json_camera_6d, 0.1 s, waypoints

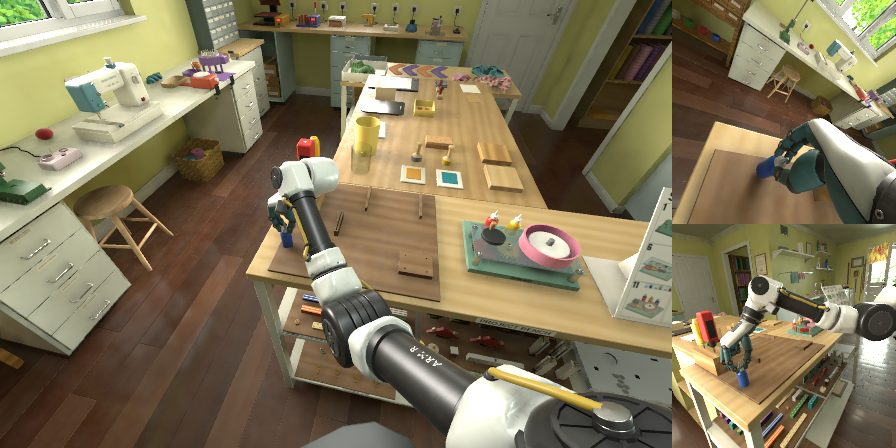R -134 10 776, -1 73 68, -84 -38 39, 10, tips 14 35 124, 24 61 125, 6 59 125, -10 40 60, -21 40 54. Base. Head -23 42. Camera 617, 0 -73 -69
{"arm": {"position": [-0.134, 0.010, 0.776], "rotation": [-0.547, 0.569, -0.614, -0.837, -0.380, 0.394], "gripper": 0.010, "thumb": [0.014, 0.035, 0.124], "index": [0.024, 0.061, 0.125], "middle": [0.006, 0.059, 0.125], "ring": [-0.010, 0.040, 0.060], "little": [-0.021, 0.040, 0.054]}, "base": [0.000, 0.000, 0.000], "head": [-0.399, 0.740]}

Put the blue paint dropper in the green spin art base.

{"arm": {"position": [-0.135, -0.011, 0.757], "rotation": [-0.547, 0.570, -0.614, -0.837, -0.380, 0.393], "gripper": 0.000, "thumb": [0.016, 0.047, 0.120], "index": [0.022, 0.054, 0.123], "middle": [0.005, 0.054, 0.123], "ring": [-0.010, 0.041, 0.057], "little": [-0.021, 0.041, 0.052]}, "base": [0.001, 0.000, 0.000], "head": [-0.395, 0.735]}
